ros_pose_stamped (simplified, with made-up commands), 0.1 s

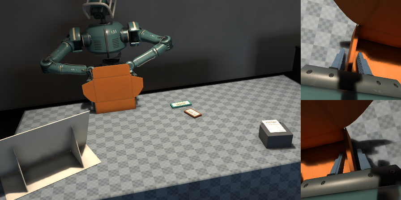R 491 -124 50, 49 0 -87, -2 -100 -1, 36. L 489 120 50, 48 -1 -88, -2 -100 0, 36. Base. Camera 2188 -45 853, -89 14 -44, 19 98 -6
right_pose: {position: {x: 0.4913, y: -0.1239, z: 0.0496}, orientation: {x: -0.967, y: 0.012, z: -0.253, w: 0.001}}
right_gripper: {position: 0.0356}
left_pose: {position: {x: 0.4892, y: 0.1204, z: 0.0503}, orientation: {x: 0.968, y: -0.008, z: 0.249, w: 0.004}}
left_gripper: {position: 0.0356}
base: {forward: 0.0000, left: 0.0000, turn_left: 0.000}

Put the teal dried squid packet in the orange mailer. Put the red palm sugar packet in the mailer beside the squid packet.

right_pose: {position: {x: 0.4766, y: -0.1225, z: 0.0826}, orientation: {x: -0.968, y: 0.012, z: -0.252, w: 0.000}}
left_pose: {position: {x: 0.4754, y: 0.1213, z: 0.0833}, orientation: {x: 0.969, y: -0.008, z: 0.248, w: 0.003}}
